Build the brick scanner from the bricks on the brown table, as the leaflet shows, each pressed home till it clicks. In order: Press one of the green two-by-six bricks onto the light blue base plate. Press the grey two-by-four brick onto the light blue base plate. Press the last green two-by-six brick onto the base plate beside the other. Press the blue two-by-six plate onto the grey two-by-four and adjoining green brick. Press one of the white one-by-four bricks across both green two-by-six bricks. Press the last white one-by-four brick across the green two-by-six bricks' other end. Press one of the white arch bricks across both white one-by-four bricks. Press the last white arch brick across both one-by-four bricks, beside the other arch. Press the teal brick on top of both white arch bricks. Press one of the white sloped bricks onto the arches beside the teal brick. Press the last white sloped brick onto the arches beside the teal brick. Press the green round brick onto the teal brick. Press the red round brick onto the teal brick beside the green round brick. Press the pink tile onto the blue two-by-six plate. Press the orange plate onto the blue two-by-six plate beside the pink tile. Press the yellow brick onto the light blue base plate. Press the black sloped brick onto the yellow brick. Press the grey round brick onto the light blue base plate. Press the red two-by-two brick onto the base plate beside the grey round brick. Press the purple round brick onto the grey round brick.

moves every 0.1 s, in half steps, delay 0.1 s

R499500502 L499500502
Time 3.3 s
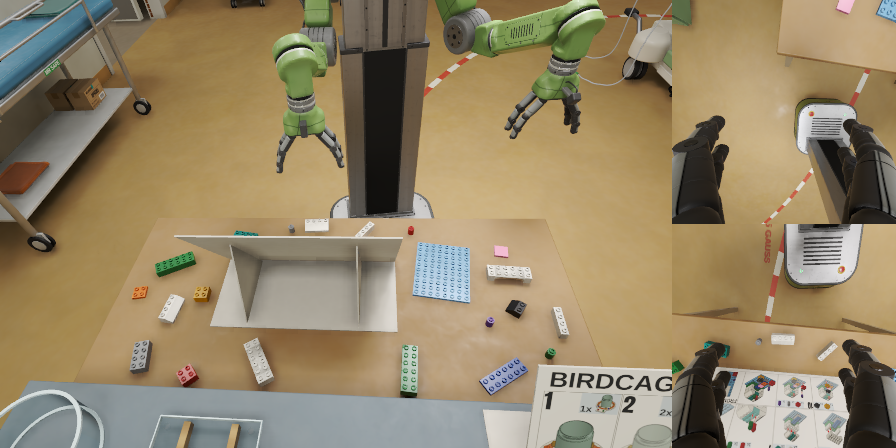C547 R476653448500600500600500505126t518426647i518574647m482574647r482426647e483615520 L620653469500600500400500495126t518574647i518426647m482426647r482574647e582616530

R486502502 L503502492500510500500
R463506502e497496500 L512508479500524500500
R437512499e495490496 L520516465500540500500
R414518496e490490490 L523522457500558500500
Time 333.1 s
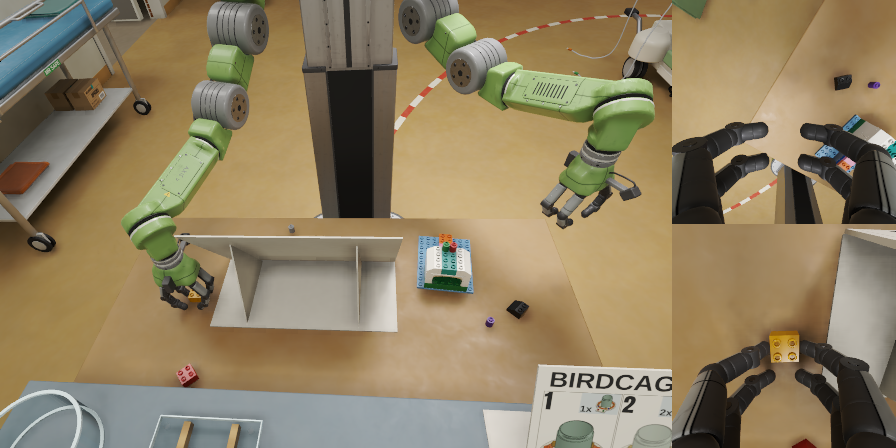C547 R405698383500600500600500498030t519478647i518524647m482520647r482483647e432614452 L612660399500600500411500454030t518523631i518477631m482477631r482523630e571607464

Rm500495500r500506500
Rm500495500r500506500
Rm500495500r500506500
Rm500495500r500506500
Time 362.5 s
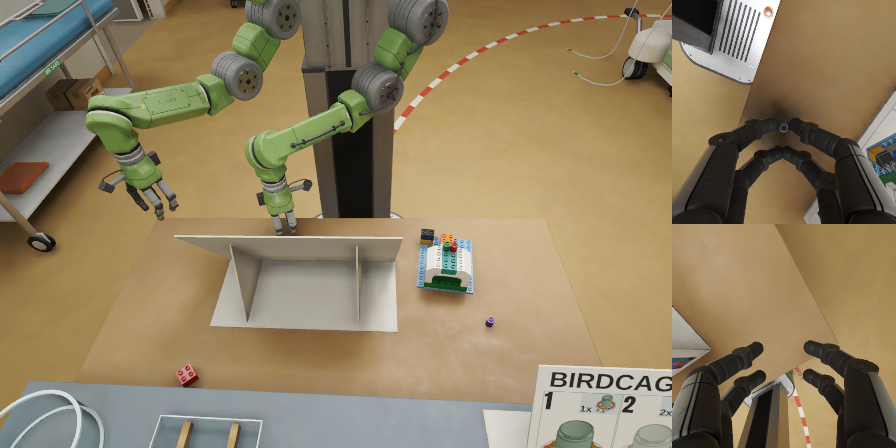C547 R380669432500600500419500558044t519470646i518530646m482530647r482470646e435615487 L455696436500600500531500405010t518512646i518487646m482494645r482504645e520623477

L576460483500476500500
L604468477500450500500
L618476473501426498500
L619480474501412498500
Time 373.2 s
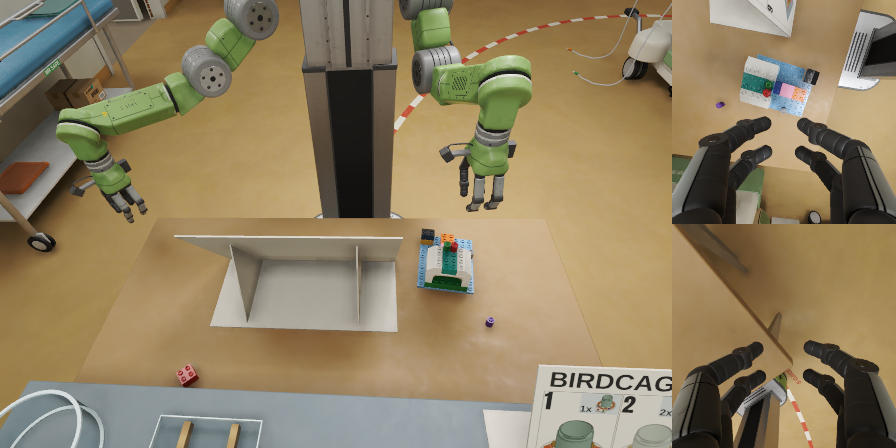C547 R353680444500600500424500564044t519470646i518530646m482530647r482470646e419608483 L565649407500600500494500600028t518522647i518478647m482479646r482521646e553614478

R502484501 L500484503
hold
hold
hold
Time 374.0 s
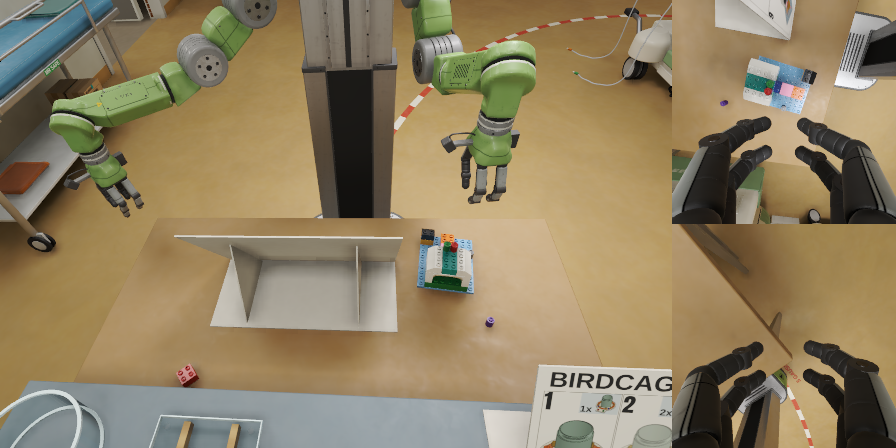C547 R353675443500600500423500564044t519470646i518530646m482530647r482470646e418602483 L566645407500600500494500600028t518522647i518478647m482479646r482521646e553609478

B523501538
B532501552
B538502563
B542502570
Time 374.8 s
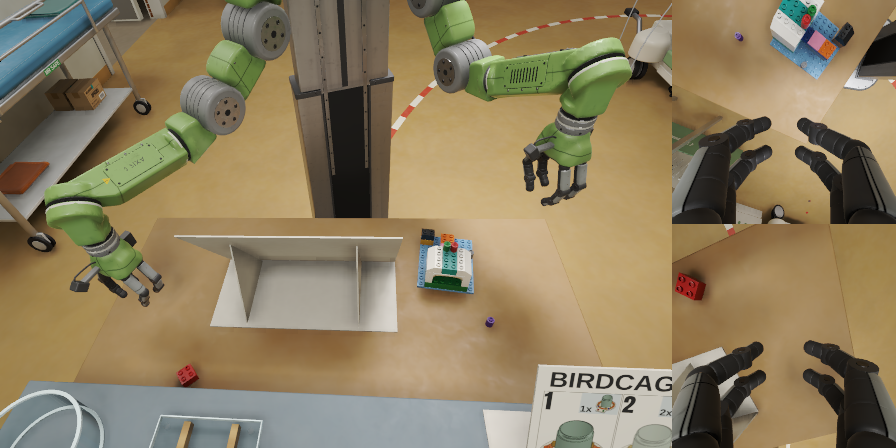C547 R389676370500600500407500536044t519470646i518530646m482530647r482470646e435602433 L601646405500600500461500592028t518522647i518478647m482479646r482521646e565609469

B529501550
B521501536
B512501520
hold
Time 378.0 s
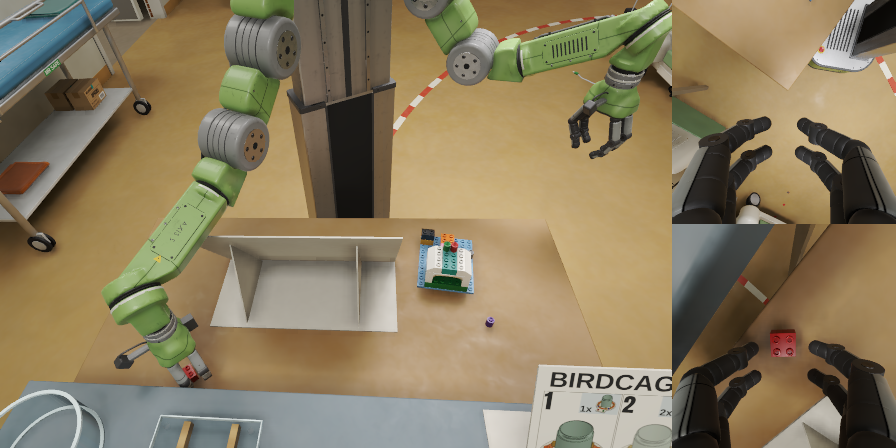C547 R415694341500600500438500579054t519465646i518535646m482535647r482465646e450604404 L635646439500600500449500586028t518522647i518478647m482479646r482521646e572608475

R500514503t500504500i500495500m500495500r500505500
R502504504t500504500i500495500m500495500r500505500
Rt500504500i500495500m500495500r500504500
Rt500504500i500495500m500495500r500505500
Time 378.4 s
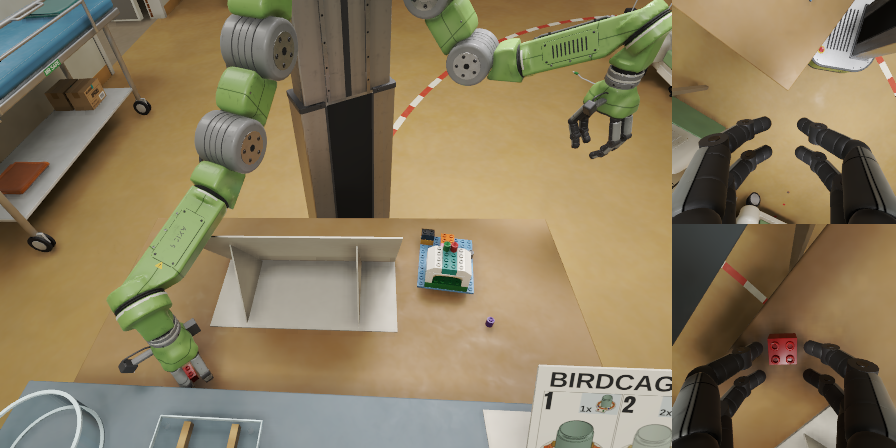C547 R415698341500600500438500579043t519470646i518529646m482530647r482471646e449604403 L635645439500600500449500586028t518522647i518478647m482479646r482521646e572608475

Rt500504500i500495500m500495500r500504500
Rt500504500i500496500m500495500r500504500
Rt500504500i500496500m500495500r500504500
Rt500504500i500496500m500495500r500504500
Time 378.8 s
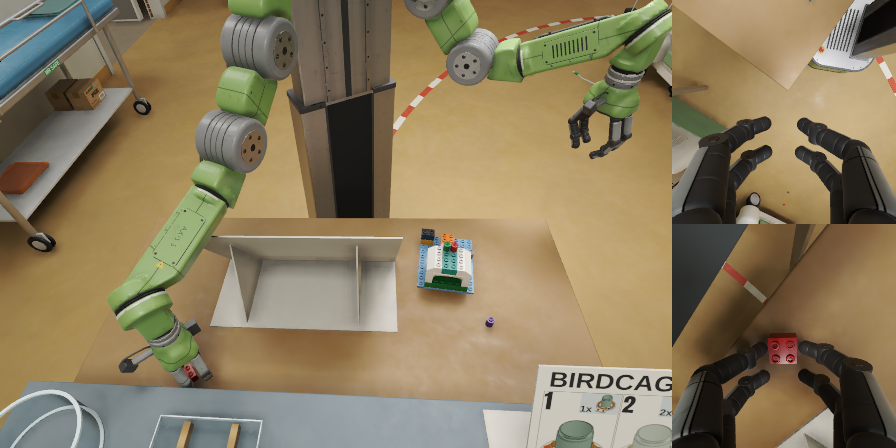C547 R415697341500600500438500579033t519475646i518524646m482524647r482475646e449604403 L635646439500600500449500586028t518522647i518478647m482479646r482521646e572608475

Rt500504500i500496500m500495500r500504500
Rt500499500i500501500m500495500r500504500
Ri500501500m500495500r500504500
Rm500495500r500504500
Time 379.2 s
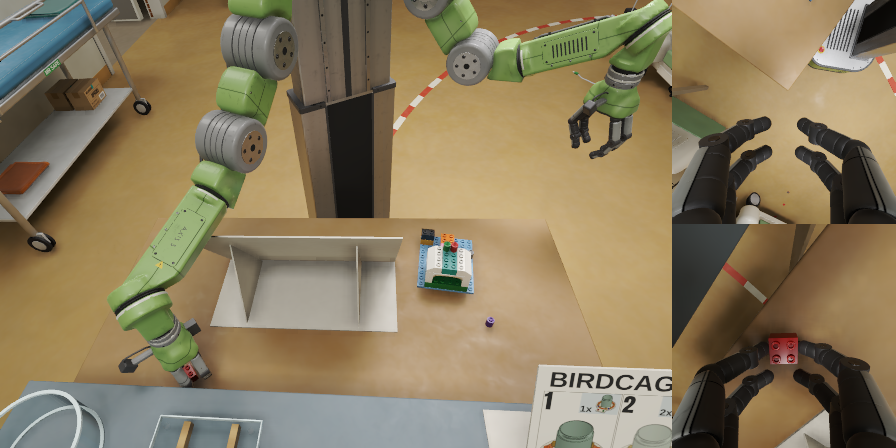C547 R415697341500600500438500579031t519477646i518523647m482518647r482480646e449604403 L635646439500600500449500586028t518522647i518478647m482479646r482521646e572608475

Rm500495500r500504500
Rm500495500r500504500
Rm500495500r500504500
Rm500495500r500504500
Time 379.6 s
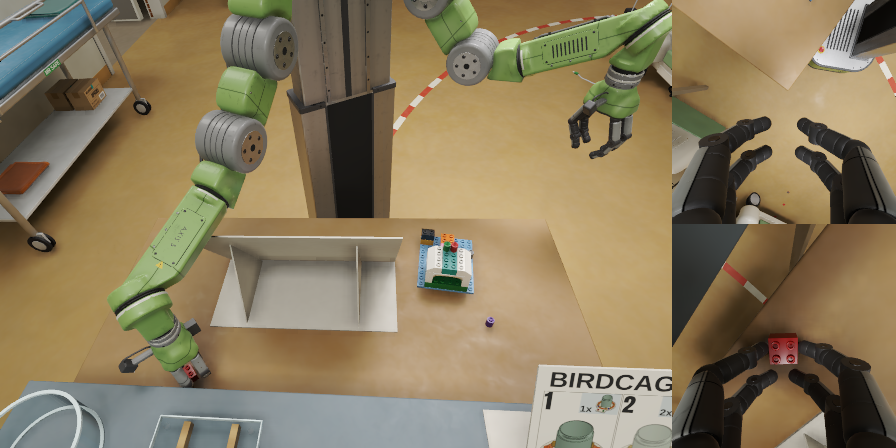C547 R415698341500600500438500579032t519476646i518523647m482512647r482485646e449604403 L635646439500600500449500586028t518522647i518478647m482479646r482521646e572608475

Rm500495500r500504500
Rm500495500r500504500
Rm500496500r500504500
Rr500504500
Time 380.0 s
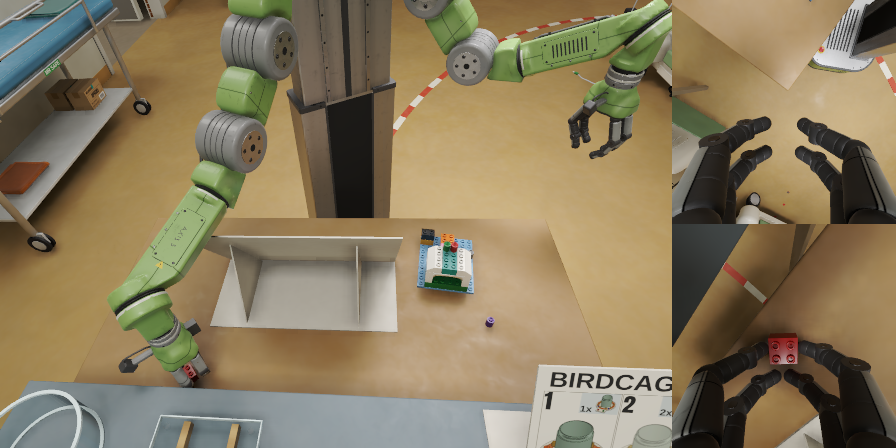C547 R415697341500600500438500579032t519476646i518523647m482506647r482489646e449604403 L635646439500600500449500586028t518522647i518478647m482479646r482521646e572608475

Rr500505500
Rr500505500
Rt500504499i500492498m500492496r500507497
Rt500501500i500498500m500498499r500503499
Ri500498499m500496498r500504498
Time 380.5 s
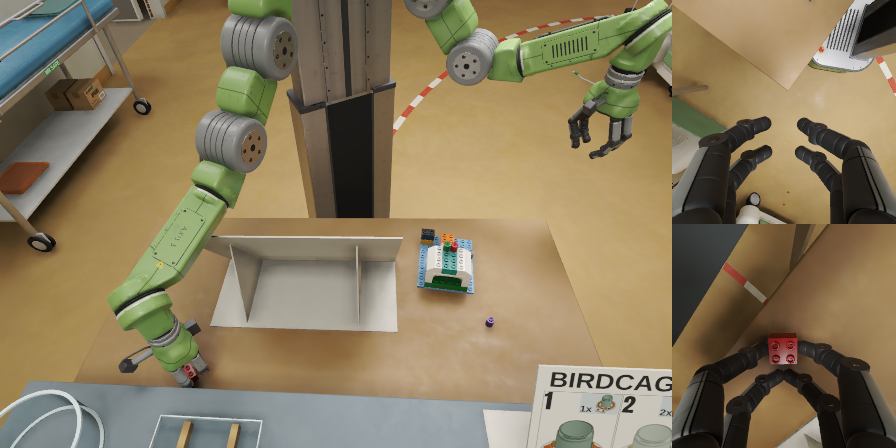C547 R415697341500600500438500579029t519477646i518522646m482505647r482493647e449604403 L635646439500600500449500586028t518522647i518478647m482479646r482521646e572608475

Rt500510497i500486495m500483492r500517492
Rt500519493i500473489m500472483r500528484
Rt500523490i500468485m500467477r500533478
hold
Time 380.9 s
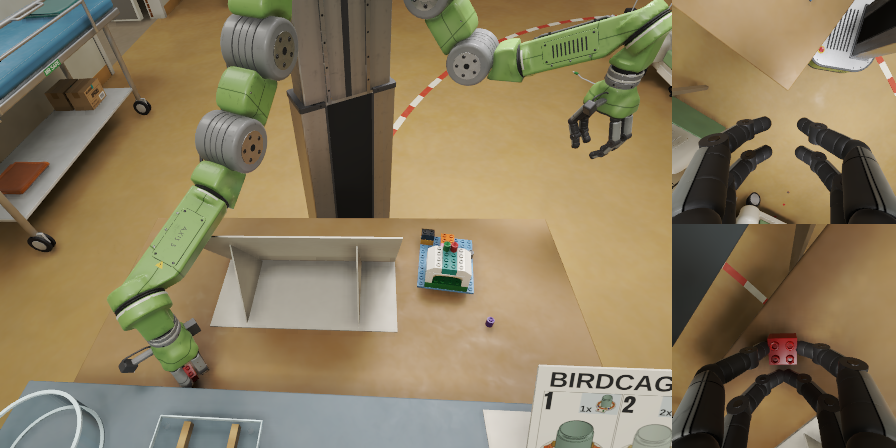C547 R415697341500600500438500579026t519478646i518520646m482504647r482494646e449604403 L635646439500600500449500586028t518522647i518478647m482479646r482521646e572608475

Rt500523491m500467478r500533479
R500496503
R506480502
R516462502
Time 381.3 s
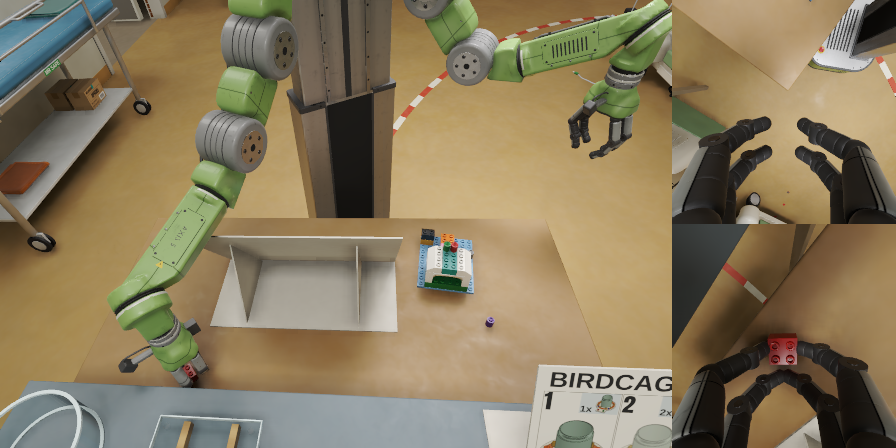C547 R415697341500600500438500579025t519479646i518520646m482504646r482495646e449604403 L635646439500600500449500586028t518522647i518478647m482479646r482521646e572608475

R545458504
R578462505501498498500
R608470505
R625474506
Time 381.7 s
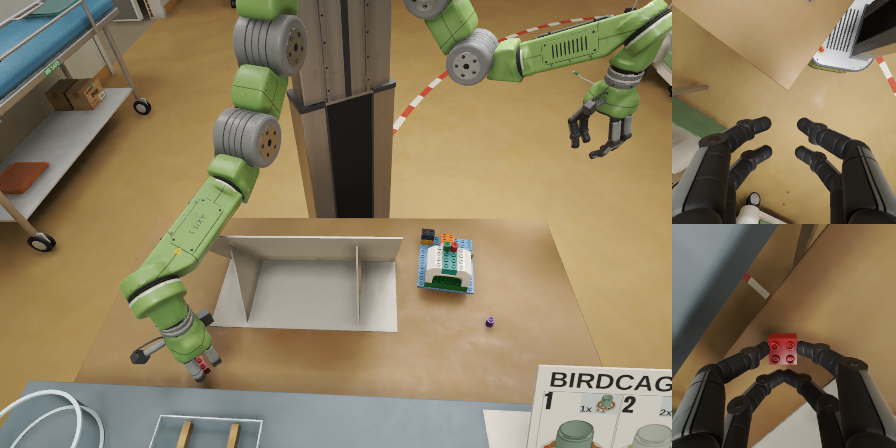C547 R426689341500600500438500578025t519479646i518520646m482504646r482495646e455606408 L635645439500600500449500586028t518522647i518478647m482479646r482521646e572608475

R633480508
R633482508
R633484508
R633484508
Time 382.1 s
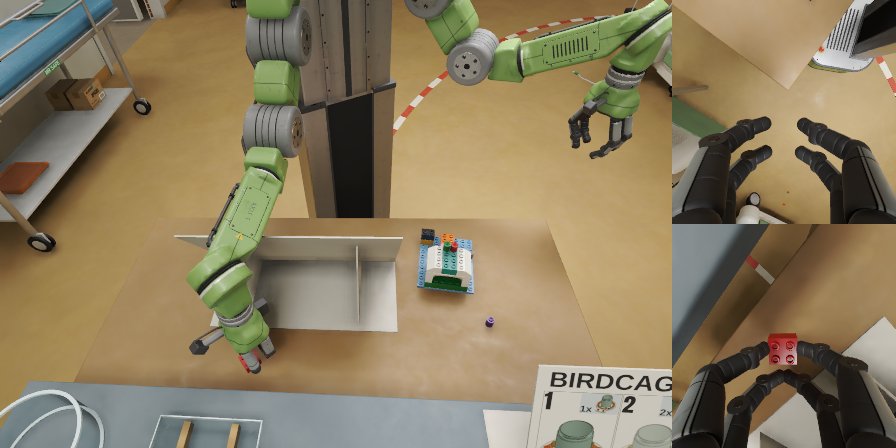C547 R454685342499600500437499578025t519479646i518520646m482504646r482495646e466609416 L635646439500600500449500586028t518522647i518478647m482479646r482521646e572608475

R635484506
R635484506
R633482505
R633482508500502497500
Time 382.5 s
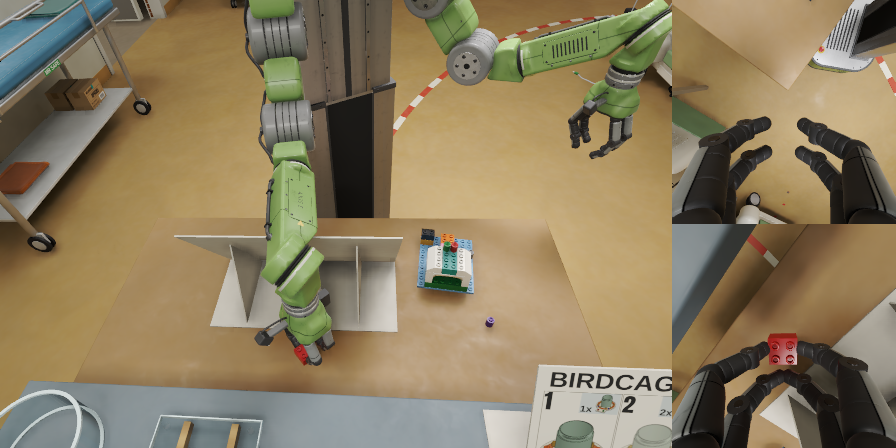C547 R481681344499600500437499578025t519479646i518520646m482504646r482495646e473610420 L635646439500600500449500586028t518522647i518478647m482479646r482521646e572608475

R634482511500506497500
R635482516500512497500
R631482524501522498500
R629482530501528498500
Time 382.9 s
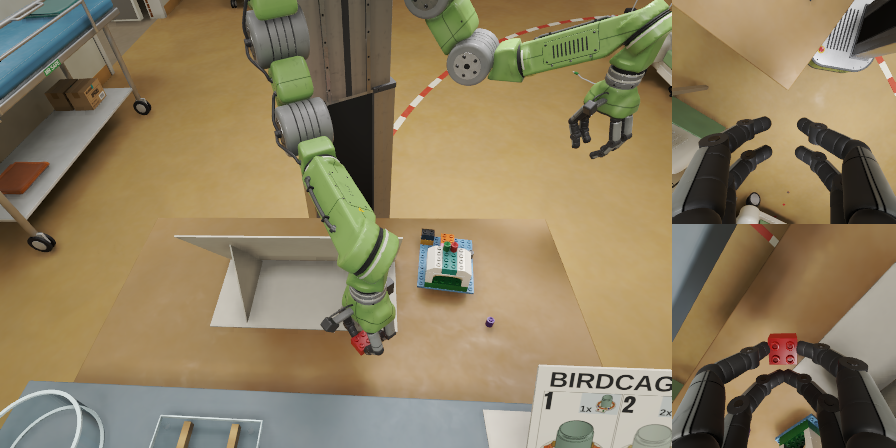C547 R509678346499600500442500582025t519479646i518520646m482504646r482495646e480609418 L635646439500600500449500586028t518522647i518478647m482479646r482521646e572608475

R625482542500532497500
R621482554500532497500
R611480572501532498500
R600482586501532498500
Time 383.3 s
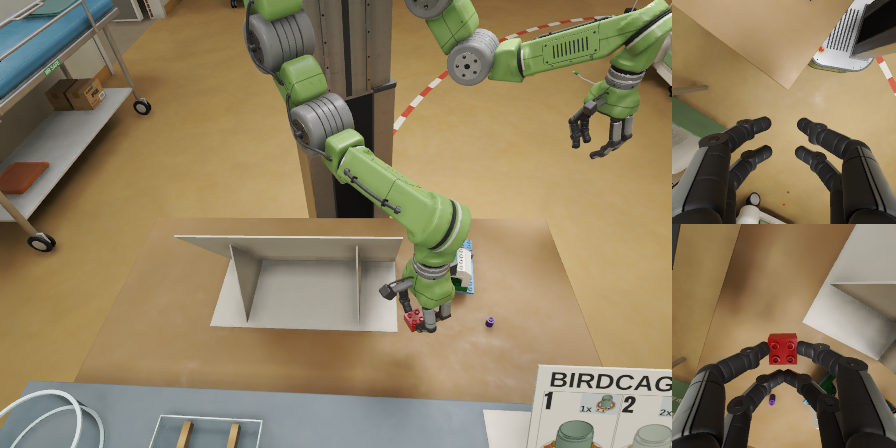C547 R535674356500600500462500593025t519479646i518520646m482504646r482495646e488608417 L635646439500600500449500586028t518522647i518478647m482479646r482521646e572608475

R589482597501532498500
R581482604501532498500
R573482611501532498500
R568482614501532498500
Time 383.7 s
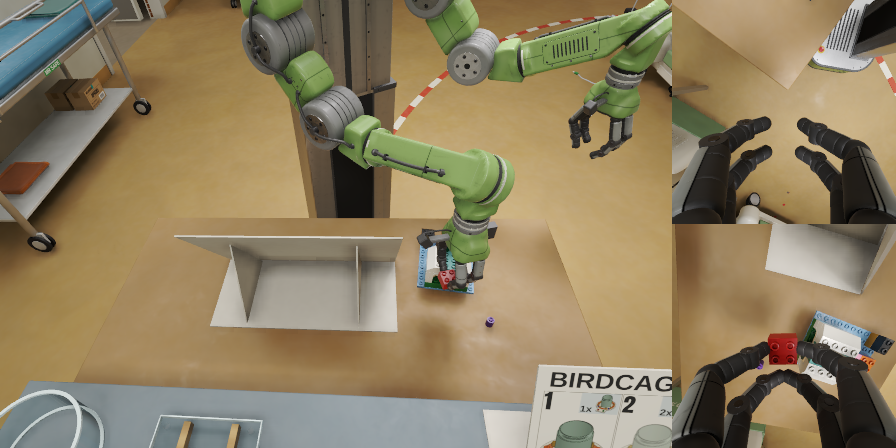C547 R553670376499600500484500599025t519479646i518520646m482504646r482495646e493608423 L635646439500600500449500586028t518522647i518478647m482479646r482521646e572608475

R561482616501530498500
R559484620501530498500
R556496620501530498500
R552514612501528498500
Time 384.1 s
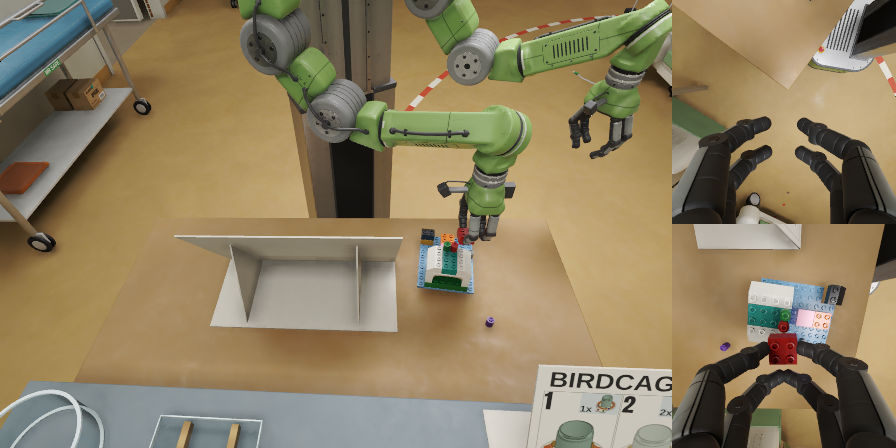C547 R567667400500600499507501600025t519479646i518520646m482504646r482495646e495609431 L635646439500600500449500586028t518522647i518478647m482479646r482521646e572608475

R541554588503520500500
R527590559503512500500
R511600529501506498500
R503590510
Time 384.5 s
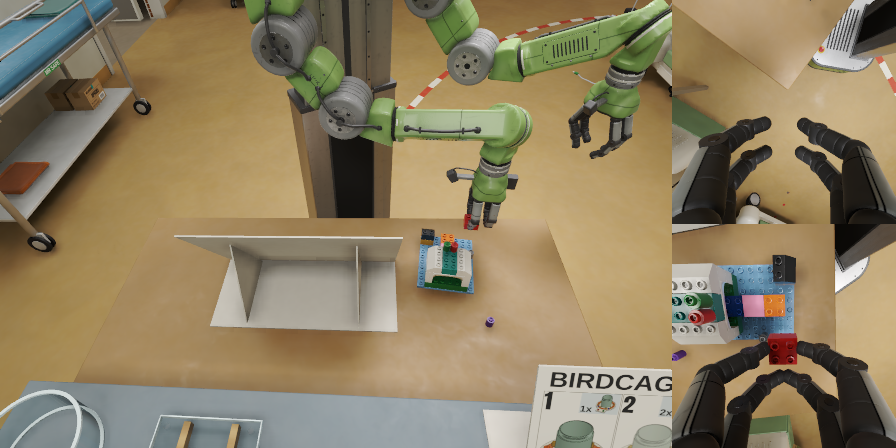C547 R574680417499600500520501598025t519479646i518520646m482504646r482495646e500611435 L635646439500600500449500586028t518522647i518478647m482479646r482521646e572608475

R497568500
R496546499
R497522498
R497508500
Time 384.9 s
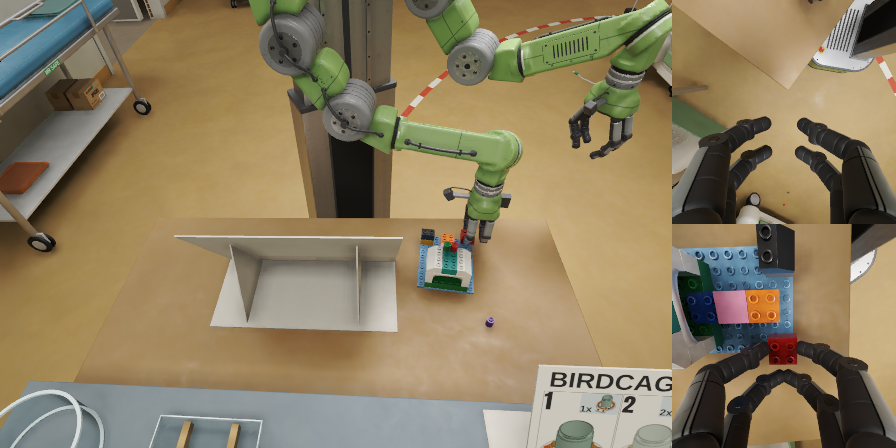C547 R574693417500600500520500598025t519479646i518520646m482504646r482495646e502612435 L635646439500600500449500586028t518522647i518478647m482479646r482521646e572608475

hold
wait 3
R496500499
hold
hold
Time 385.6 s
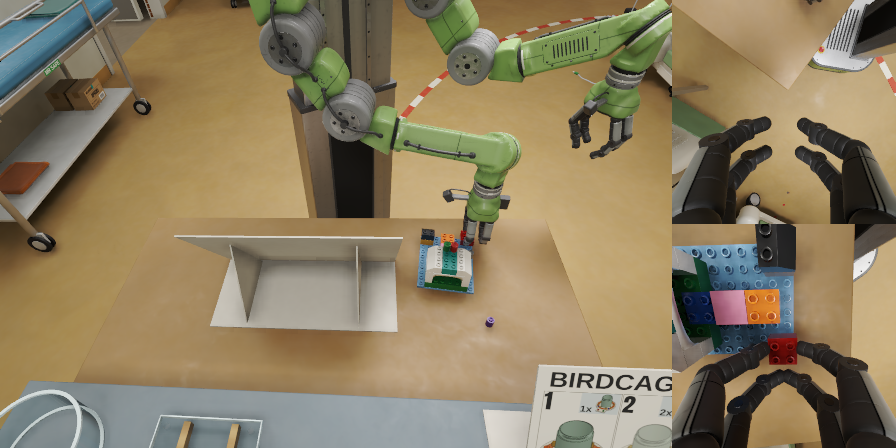C547 R574693417500600500520500598025t519479646i518520646m482504646r482495646e501612435 L635646439500600500449500586028t518522647i518478647m482479646r482521646e572608475

hold
Rt500523490i500469486
hold
hold
R497500500
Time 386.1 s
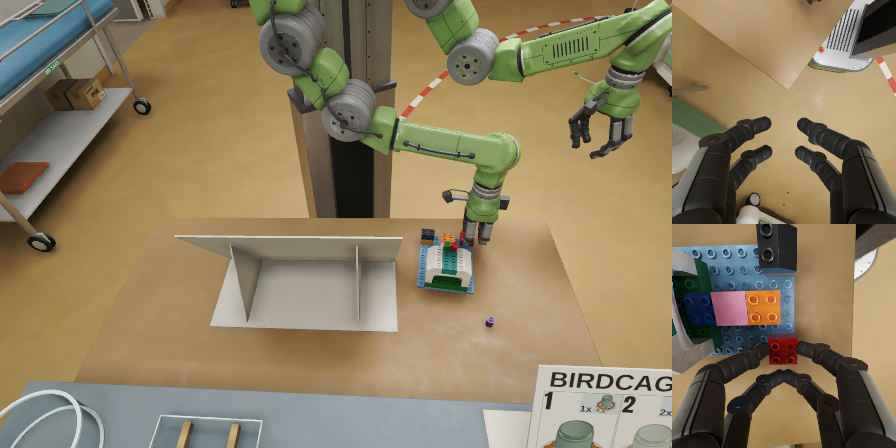C547 R574693417500600500520500598025t519479646i518520646m482504646r482495646e501612435 L635646439500600500449500586028t518522647i518478647m482479646r482521646e572608475

R496502499499498502500
R497504500
R499504502
R500504500
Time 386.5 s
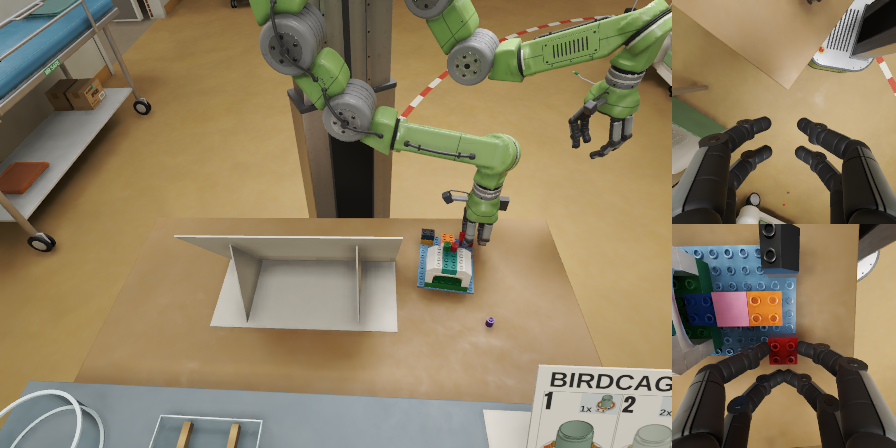C547 R574694417499600499519501598025t519479646i518520646m482504646r482495646e502612435 L635646439500600500449500586028t518522647i518478647m482479646r482521646e572608475

R500504500
R499504502
R496502502
R496500502
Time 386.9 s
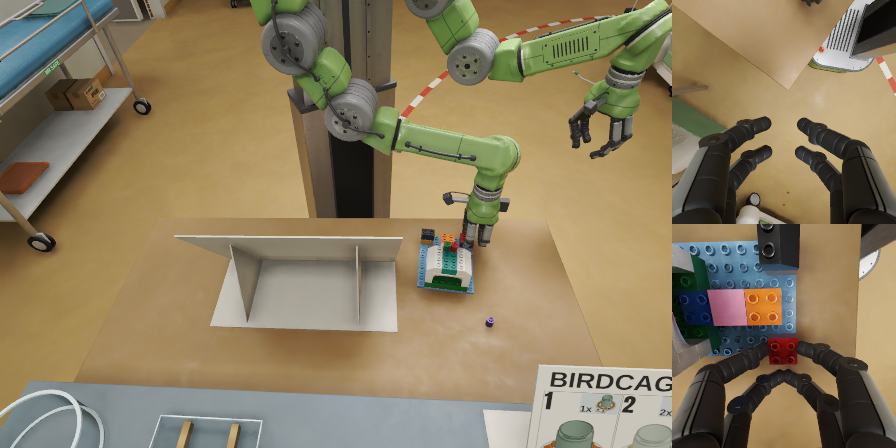C547 R574695417499600499519501598025t519479646i518520646m482504646r482495646e502612435 L635646439500600500449500586028t518522647i518478647m482479646r482521646e572608475

R499500502
R502500501
R501500498
hold
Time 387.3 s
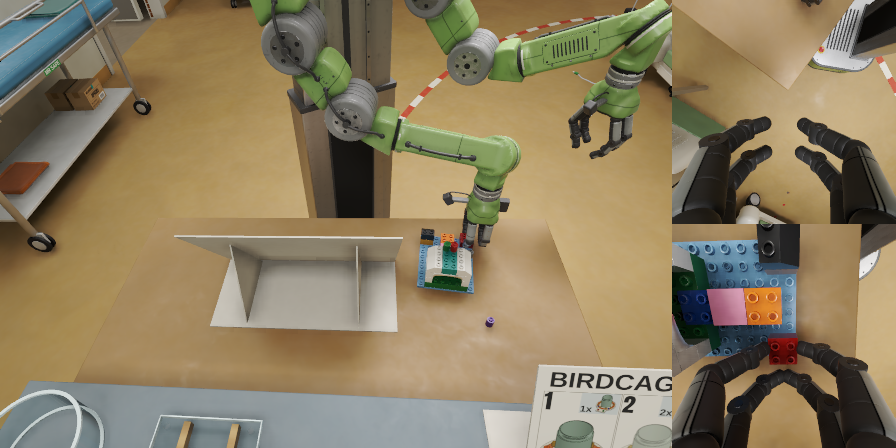C547 R574695417499600499519501598025t519479646i518520646m482504646r482495646e503611435 L635646439500600500449500586028t518522647i518478647m482479646r482521646e572608475

R497500498
R494500501
R493502502
R496506502
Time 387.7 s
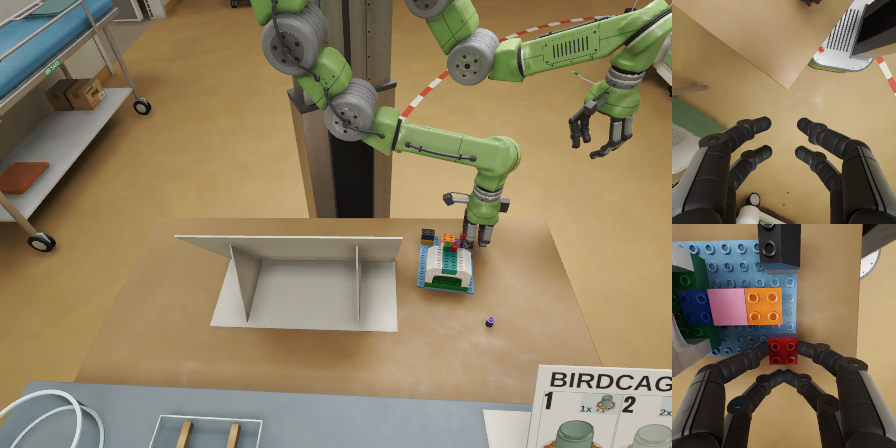C547 R574695417499600499519501598025t519479646i518520646m482504646r482495646e503611434 L635646439500600500449500586028t518522647i518478647m482479646r482521646e572608475

R499512502
R499518502
R496522502
hold
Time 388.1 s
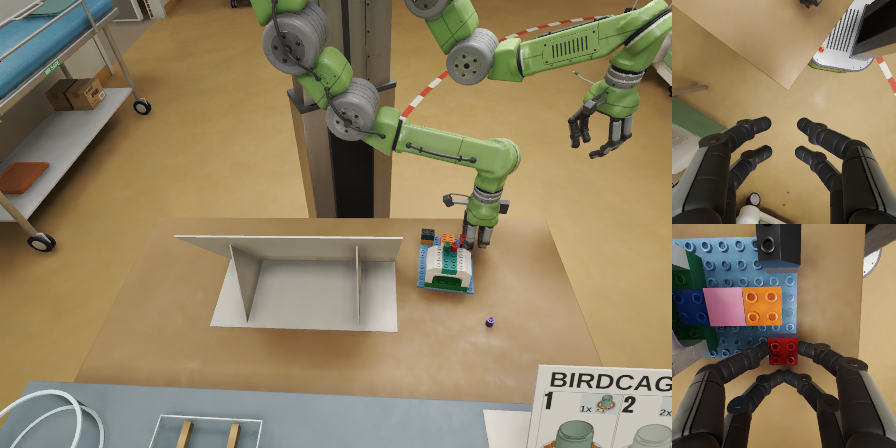C547 R575697417499600499519501598025t519479645i518520645m482504646r482495646e503611434 L635646439500600500449500586028t518522647i518478647m482479646r482521646e572608475

Rt500521491i500468485
R496506502
R496498502
R497498500
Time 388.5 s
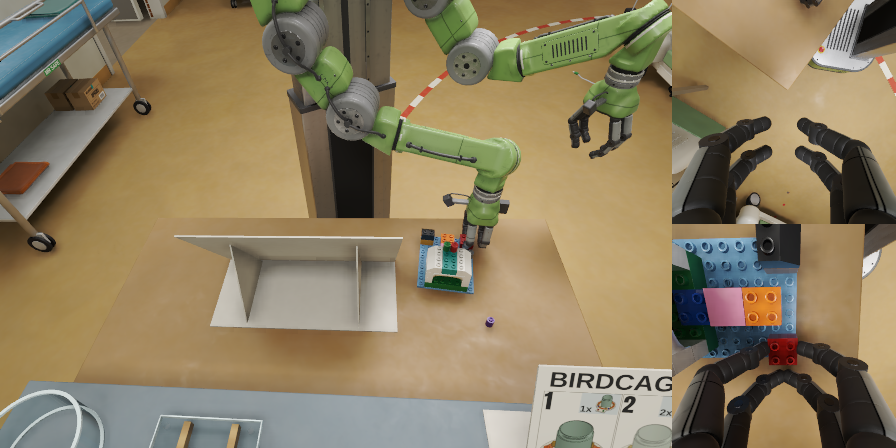C547 R574696417499600499519501598025t519479645i518520645m482504646r482495646e504611434 L635646439500600500449500586028t518522647i518478647m482479646r482521646e572608475

R497498500
hold
hold
hold
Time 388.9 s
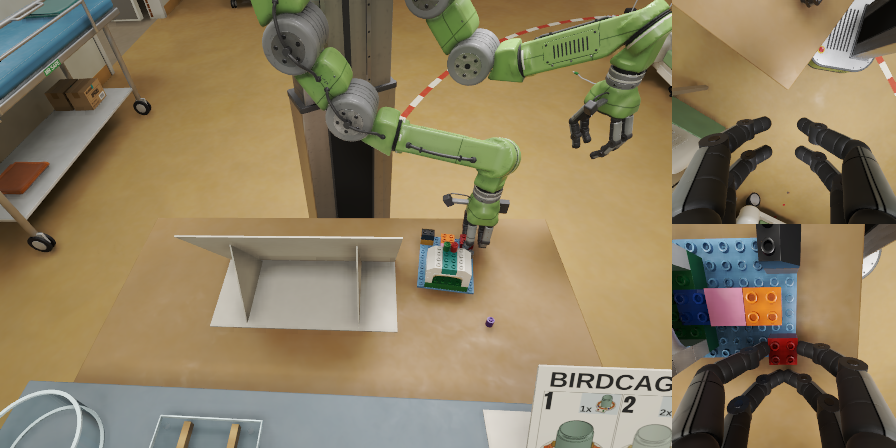C547 R574696417499600499519501598025t519479645i518520646m482504646r482495646e503611434 L635646439500600500449500586028t518522647i518478647m482479646r482521646e572608475

Rt500521492i500470486m500468479r500531480
Rt500510497i500484495m500484492r500516492
R497498500t500499500i500499500m500499500r500501500
R497498500i500501500m500501500r500499500
R497498500t500499500i500501500m500501500r500499500
Rt500499499i500501499m500501499r500499499
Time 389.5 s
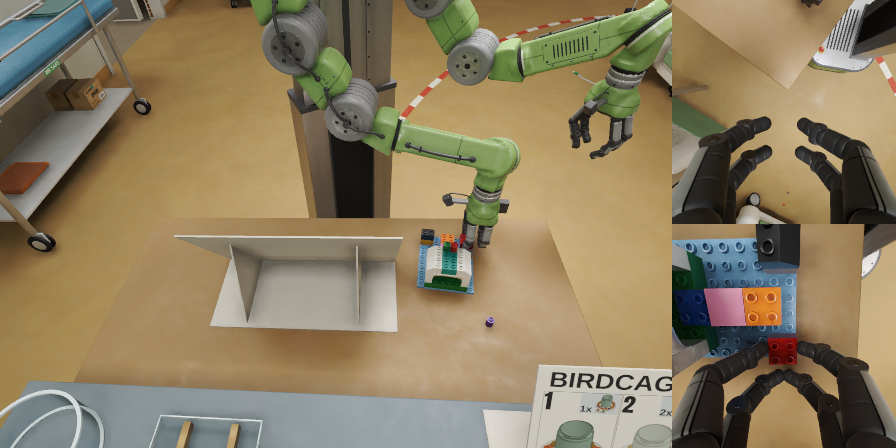C547 R574696417499600499519501598030t519476646i518522646m482506647r482493647e503612434 L635646439500600500449500586028t518522647i518478647m482479646r482521646e572608475

Rt500497499i500503499m500502499r500498499
R499498502t500492501i500508500m500511500r500489500
Rm500516500r500483500
Rt500497501i500504501m500517500r500484500
Ri500499501m500511500
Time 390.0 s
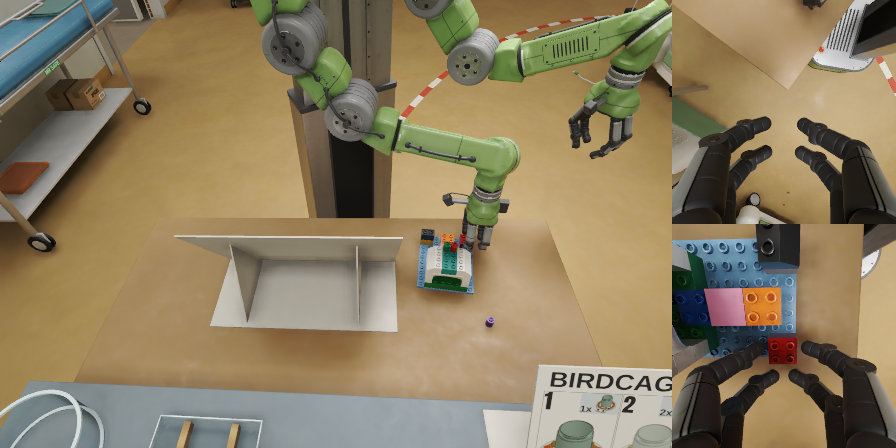C547 R574696417499600499519501598043t519470646i518528646m482515647r482483647e503611435 L635646439500600500449500586028t518522647i518478647m482479646r482521646e572608475

R497496500t499500500i500497500
R497492500i500497500
R497486500
R499484502
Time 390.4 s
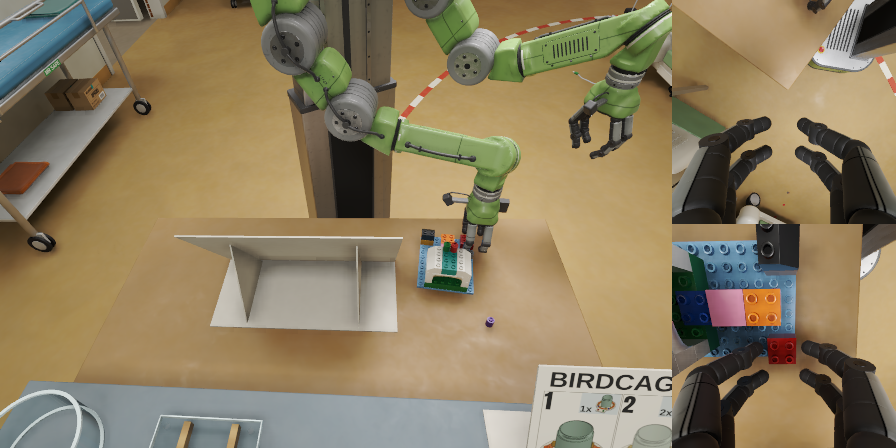C547 R574695417499600499519501598042t518469646i518527646m482526647r482474646e502612435 L635646439500600500449500586028t518522647i518478647m482479646r482521646e572608475

hold
R499496502t500502500
Rt500503500
Rt500504500
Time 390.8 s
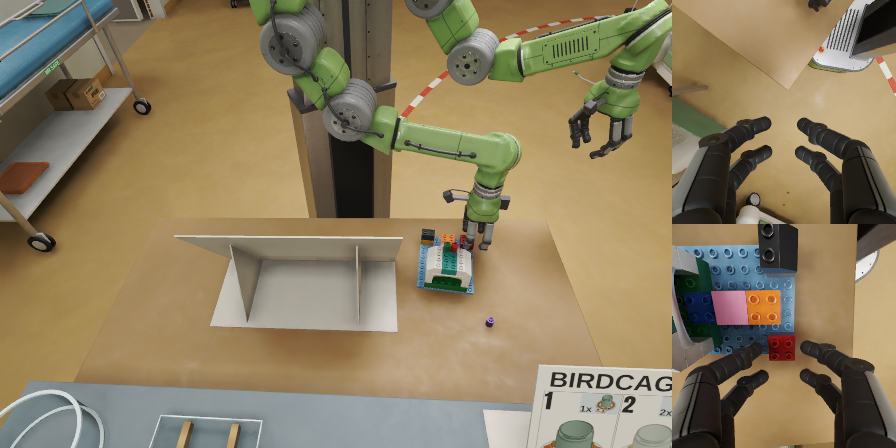C547 R574693417499600499519501598041t518470646i518526646m482526647r482473646e502612435 L635646439500600500449500586028t518522647i518478647m482479646r482521646e572608475

R497494500 L496500499t500503500i500497500m500497500r500503500
R493478502 L484506485t500509500i500492500m500491500r500509500
R483462502 L472516468500502500500i500492500m500491500r500509500e491506498
R455460503 L457526451500506500500e487508500
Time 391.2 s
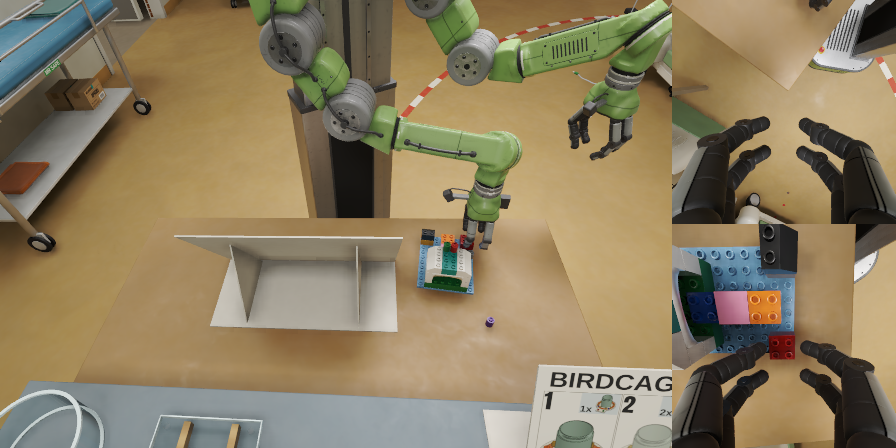C547 R574692417499600499519501598037t518474646i518526646m482526647r482473646e501612435 L634646438500600500449500586035t518525647i518475647m482476646r482525646e571608475

R425464505 L445532437498510499500
R394478509 L433538423498514499500
R379486509 L427544412500518500500
R373494510 L426546409499520502500
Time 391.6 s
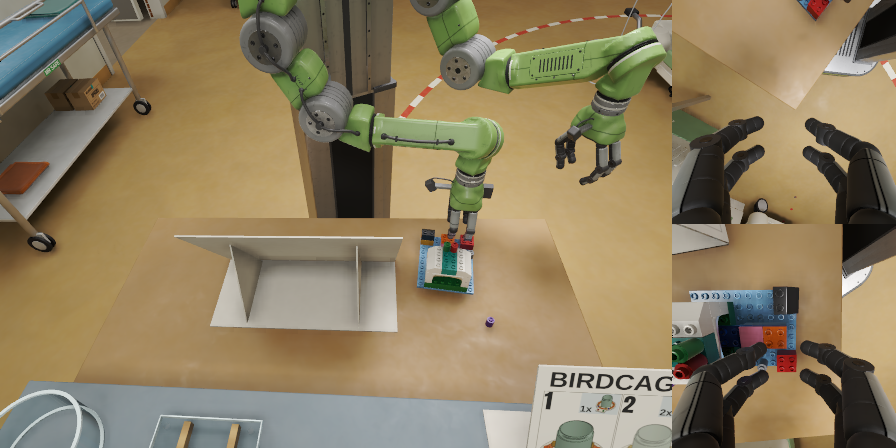C547 R561684418500600499519501598037t518474646i518526646m482526647r482473646e486614438 L624653425500600500455500589045t518531647i518470647m482469646r482531646e569611475

R373494510 L426548409497520500500
R376496510 L425548408497520500500
R382498512 L425548408497520500500
R397500511500500500500 L426548409497520500500
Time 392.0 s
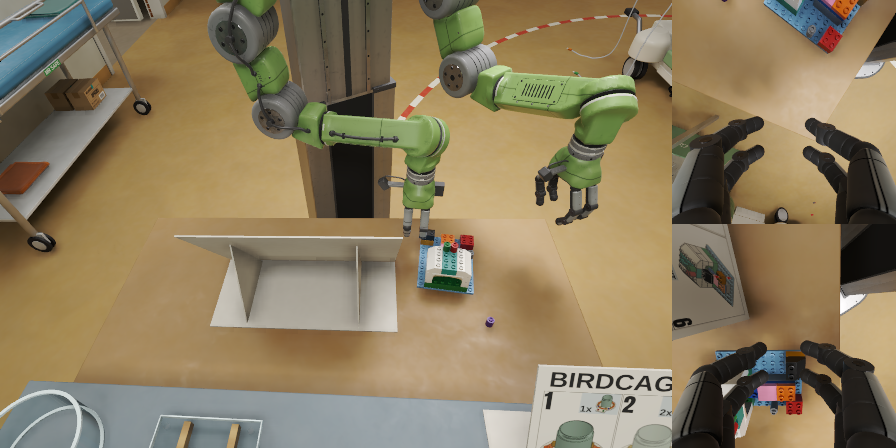C547 R535683419500600499519500598037t518474646i518526646m482526647r482473646e462614445 L609664406500600501468499595045t518531647i518469647m482469646r482531646e569613470

R415504508 L426548409497520500500
R442510506 L425546408497520500500
R466516504 L426546409497518500500
R486512502 L429546412499518502500
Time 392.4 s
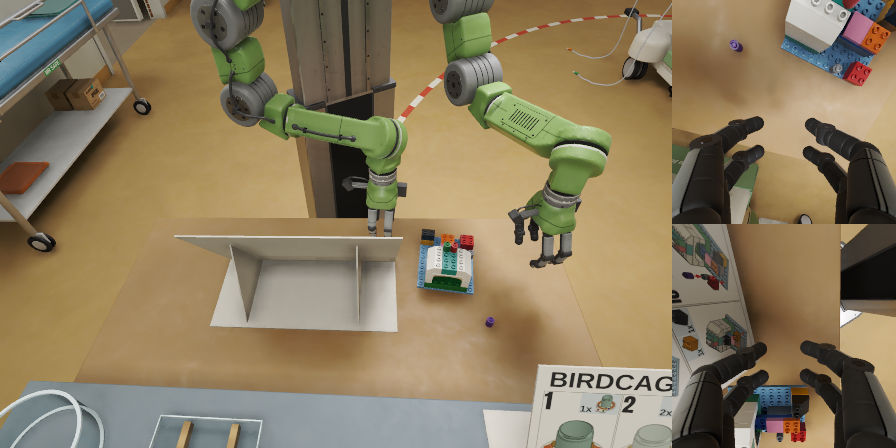C547 R517683421501600500519500598037t518474646i518526646m482526647r482473646e448611453 L594674386500600501482499598045t518531647i518469647m482469646r482531646e569613459

L432546414499518502500
L443542427496512502500
L453536443496508502500
L468530463
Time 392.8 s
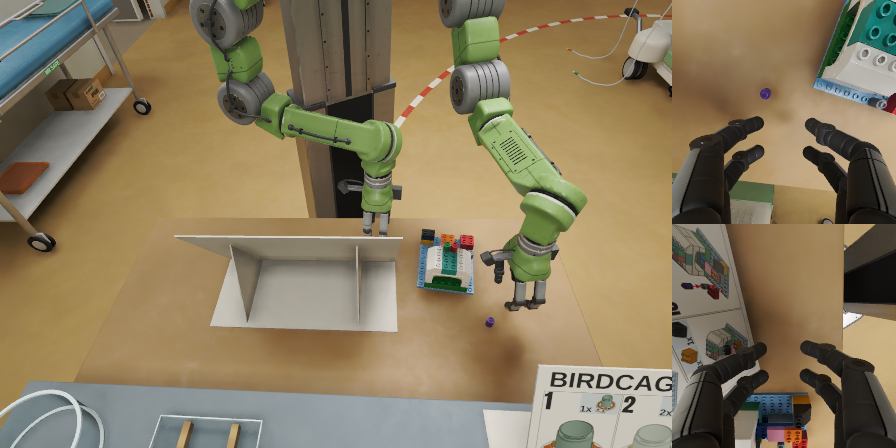C547 R515685421500600500519500598037t518474646i518526646m482526647r482473646e446610453 L580684369500600501493499600045t518531647i518469647m482469646r482531646e568609443

L483524479
L495514493
hold
L503498500
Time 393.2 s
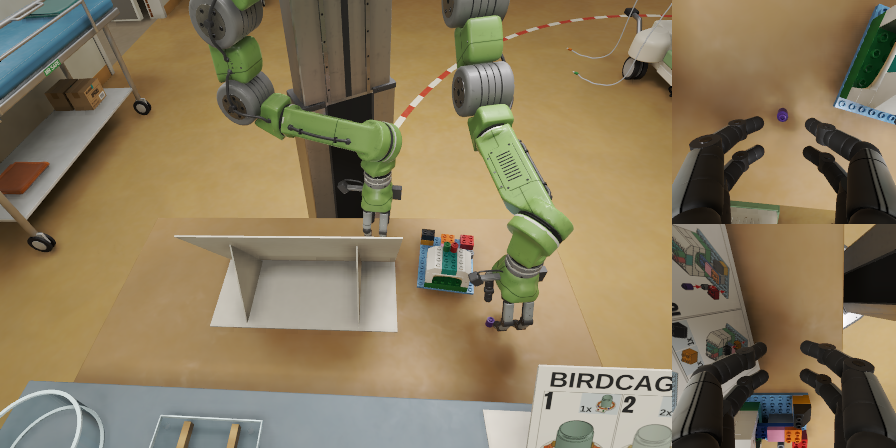C547 R515685421500600500519500598037t518474646i518526646m482526647r482473646e446610453 L575689363500600501495499600045t518531647i518469647m482469646r482531646e567606437

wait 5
R500500503
hold
hold
hold
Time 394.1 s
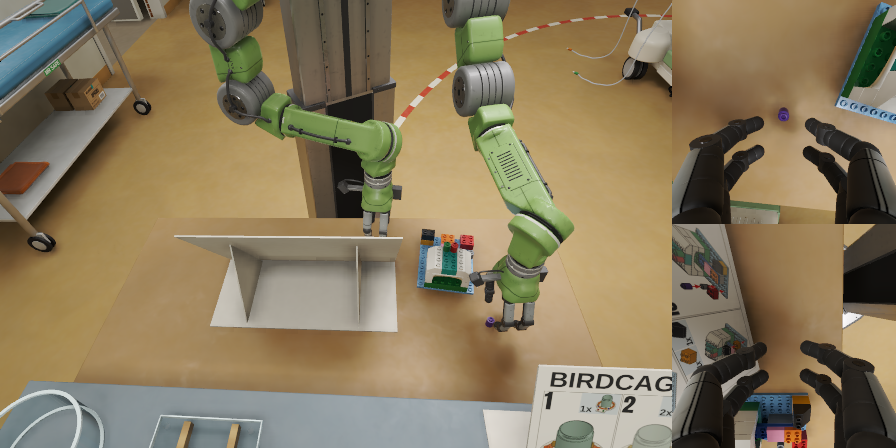C547 R515685421500600500519500598037t518474646i518526646m482526647r482473646e446610453 L575689363499600500495500600045t518531647i518469647m482469646r482531646e567606437

L502518501t500495500i500505500m500504500r500496500e501504493
L502538501
L500542503t500495500i500505500m500504500r500495500
R502498501 L502530501t500495500i500505500m500504500r500496500
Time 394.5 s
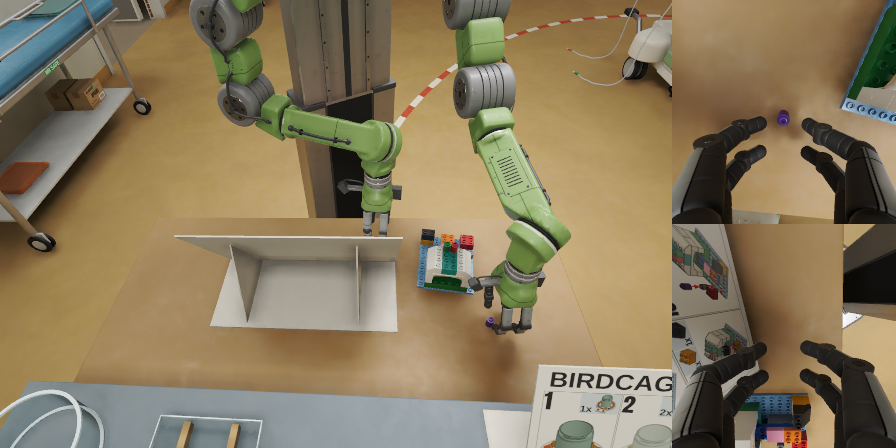C547 R515685421500600500519500598037t518474646i518526646m482526647r482473646e446611453 L576695363499600500495500600037t518526647i518473647m482472646r482528646e567606435

L500518503t500495500i500505500m500504500r500496500
Lt500495500i500505500m500504500r500496500
Lt500495500i500505500m500504500r500496500
Lt500495500i500505500m500504500r500496500
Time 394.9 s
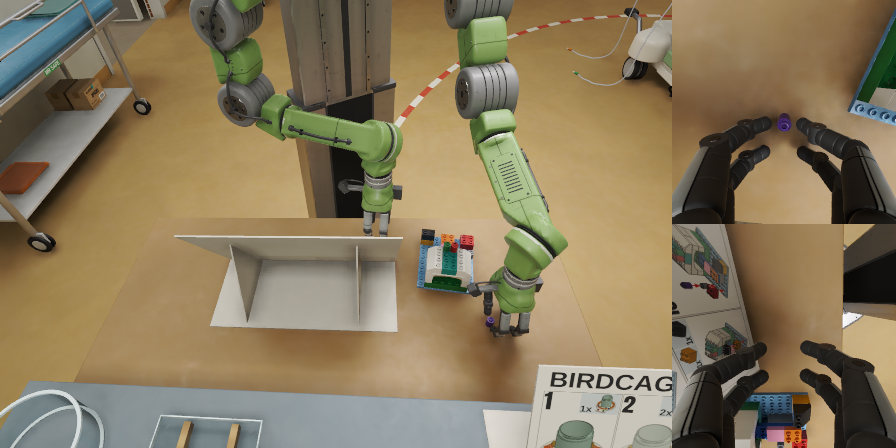C547 R516685421500600500519500598037t518474646i518526646m482526647r482473646e446611453 L576698363499600500495500600025t518520647i518479647m482477646r482523646e567605433

Lt500495500i500505500m500504500r500496500
Lt500495500i500505500m500504500r500496500
Lt500495500i500505500m500504500r500496500
Lt500495500i500506500m500504500r500496500
